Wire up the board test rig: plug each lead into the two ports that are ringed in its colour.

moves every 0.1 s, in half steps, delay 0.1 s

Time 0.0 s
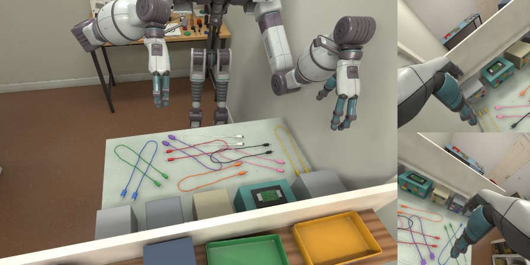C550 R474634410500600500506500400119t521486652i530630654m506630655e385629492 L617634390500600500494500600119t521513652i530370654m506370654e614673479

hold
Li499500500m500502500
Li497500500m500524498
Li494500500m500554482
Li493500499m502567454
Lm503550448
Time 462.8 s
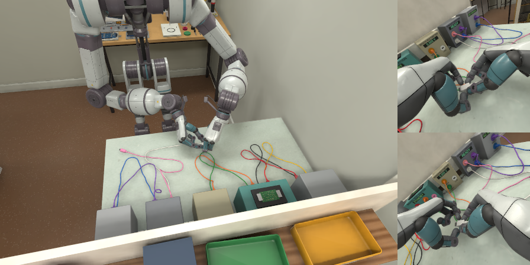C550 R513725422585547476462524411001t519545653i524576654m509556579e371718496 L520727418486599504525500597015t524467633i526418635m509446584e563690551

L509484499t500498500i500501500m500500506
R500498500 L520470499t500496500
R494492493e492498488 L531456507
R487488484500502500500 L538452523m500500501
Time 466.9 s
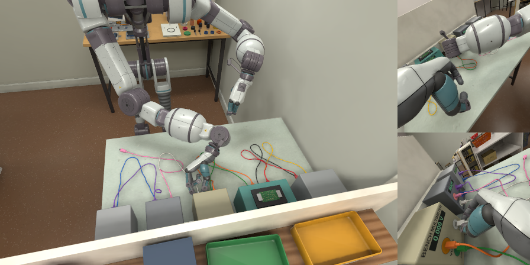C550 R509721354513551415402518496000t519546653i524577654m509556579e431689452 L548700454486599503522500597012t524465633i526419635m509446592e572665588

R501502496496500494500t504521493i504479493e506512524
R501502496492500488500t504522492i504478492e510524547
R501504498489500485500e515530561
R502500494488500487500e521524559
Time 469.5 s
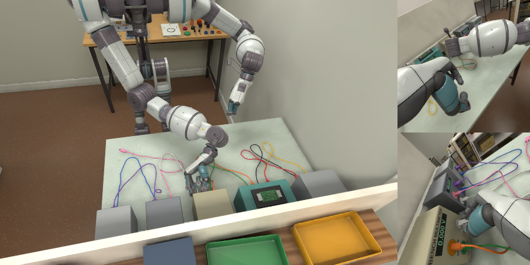C550 R510720352520542412406533495000t516548652i524578655m509556579e437694468 L547700454486599503522500597012t524465633i526419635m509446592e572665588

Rt505488501i499502500m500499512
Rt506488502
Ri500502500
Rt501497501m499500502
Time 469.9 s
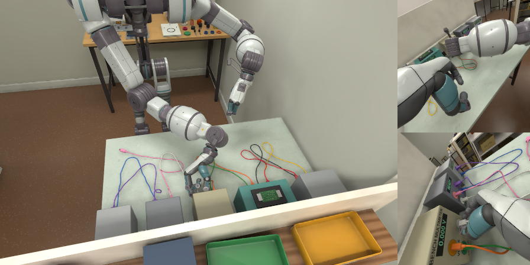C550 R510720351520542412406533494009t521538653i523581655m509555590e437694468 L547700454486599503522500597012t524465633i526419635m509446592e572665588

Rt499500500m499500502
hold
Ri499499500
hold
R499498502
R498488512i500498500e489506496
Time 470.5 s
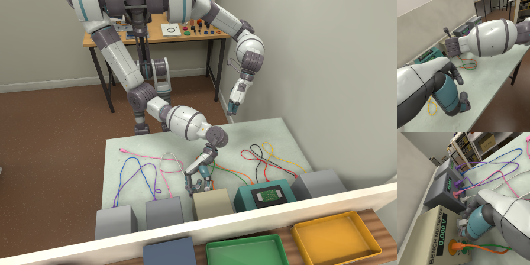C550 R510720351520542412406533494012t521536653i523582655m508555593e437694468 L548700454486599503522500597012t524465633i526419635m509446592e572665588

R495474524e476510491
R492458538e463512484
R491452548i500498500e455512477
R488456562e450512475
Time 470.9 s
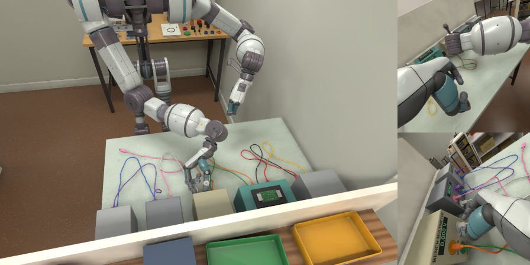C550 R509714357520542411406533494012t521536653i523580655m508555593e433696466 L548700454486599503522500597012t524465633i526419635m509446592e572665588

R485464569i500501500e450514479
R485470569i500501500e457514488
R486480565e468514499
R489486553e479510505
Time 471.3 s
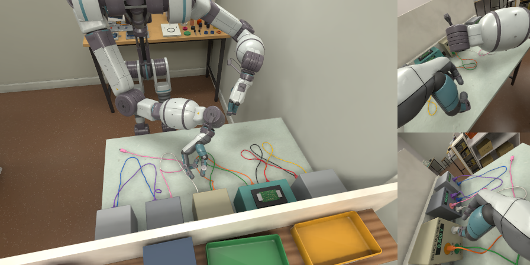C550 R506707370520542412406533494012t521536653i523580655m508555593e423699463 L547700454486599503522500597012t524465633i526419635m509446592e572665588

R493490542e485508505
R495494524e493504502
R498500512
hold
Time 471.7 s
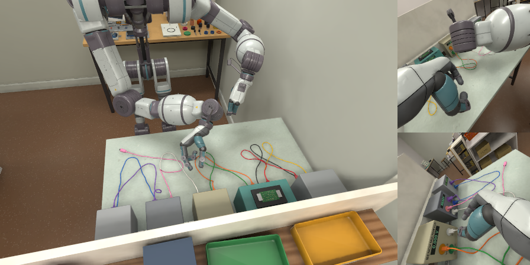C550 R505706378520542412406533494012t521536653i523580655m508555593e419701464 L548700454486599503522500597012t524465633i526419635m509446592e572665588

hold
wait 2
R500498500t500499500i499502500
Rt500490502i499513502
Rt500473503i498529502
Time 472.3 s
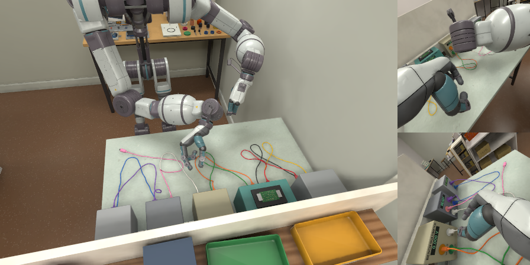C550 R505705378520542412406533494013t521535653i523581655m508555593e419701464 L548700454486599503522500597012t524465633i526419635m509446592e572665588

Rt500461501i499538500
Rt501461497i500535496
Ri500522495
Rt500488497
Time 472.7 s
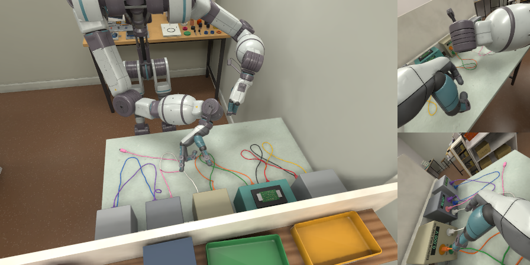C550 R505705378520542412406533494075t522494654i522623655m508555593e419701464 L548700454486599503522500597012t524465633i526419635m509446592e572665588

hold
hold
Lt500501501i500499502
Lt500507508i497490511
Lt500524519i496473519
